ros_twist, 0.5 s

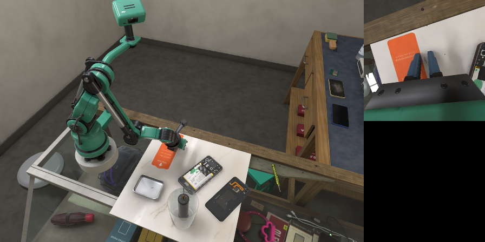R 273 140 31, 6 51 -86, 99 -11 0, 13. Camera 462 -348 728, -24 64 -74, 94 35 0

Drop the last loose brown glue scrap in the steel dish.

twist: {linear: {x: 0.000, y: 0.000, z: -0.016}, angular: {x: 0.02, y: 0.00, z: -0.03}}
gripper: {position: 0.013}
